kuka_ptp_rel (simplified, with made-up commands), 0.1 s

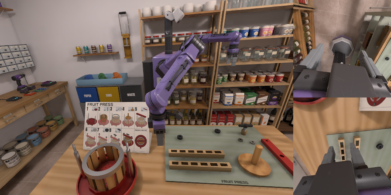R joints 131 29 -81 102 76 -70 63, 147 -672 188, 2 4 -100, -33 94 3, 41. L joints 130 38 60 85 -24 -110 87, 545 215 368, 0 0 -100, 22 -98 0, 94. Torso joints 837. Base. Camera 291 -1161 625, -34 85 -40, 94 34 -7

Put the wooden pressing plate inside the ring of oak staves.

R: PTP_REL {A1 -0.84, A2 -2.52, A3 2.28, A4 0.14, A5 0.12, A6 0.23, A7 2.99}
L: PTP_REL {A1 -0.02, A2 -0.03, A3 0.00, A4 -0.08, A5 0.03, A6 -0.03, A7 -0.03}
